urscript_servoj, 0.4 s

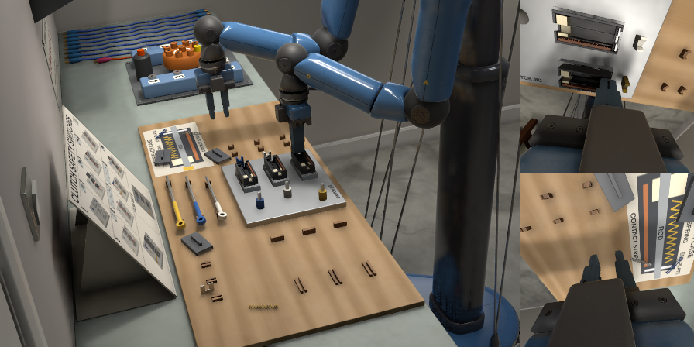R joints 3 9 103 0 -112 -91, 478 -239 94, 0 0 -100, 100 -4 0, 27. L joints -42 -1 111 -1 -110 42, 334 -10 73, 0 1 -100, 0 -100 -1, 1. Torso joints 782. Base. Camera 754 1454 890, -19 -84 -50, -96 26 -8
servoj([0.0599, 0.1500, 1.8046, 0.0015, -1.9572, -1.5949]) # right
rq_move(182) # right
servoj([-0.7345, -0.0180, 1.9368, -0.0122, -1.9270, 0.7262]) # left
rq_move(251) # left
set_torso([0.782])
set_base([0.000, 0.000, 0.0000])

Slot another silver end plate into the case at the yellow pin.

rq_move(221) # left
set_base([0.000, 0.000, 0.0002])
